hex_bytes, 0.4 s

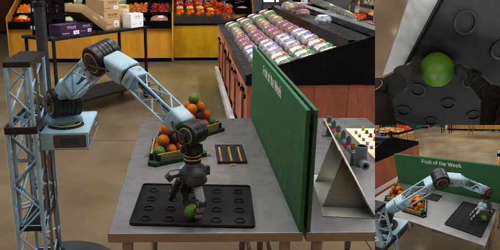R 13 802 1686, 0 100 0, -44 0 90, 51, tips 0 -39 176, 30 115 165, 0 36 178, -30 115 165. Base. Camera 845, 0 28 96, 100 1 0

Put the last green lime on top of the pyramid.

79E9525FB800800800C3980080080080078B84980080080080078B849800800800
